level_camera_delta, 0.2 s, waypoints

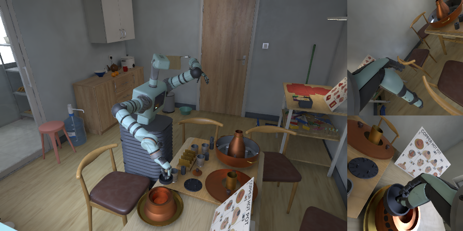R -50 759 890, 0 100 1, 75 0 -66, 5, tips 12 28 104, 18 47 106, 3 45 105. L 261 555 1947, 0 100 1, -88 0 47, 81, tips 13 10 103, 18 -89 104, 3 -90 105. Base. Camera 1658, -1 42 91, 100 1 0

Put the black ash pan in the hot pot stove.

R478501454500512501495t501507498i499494498m500498499 L500500500 B500500500
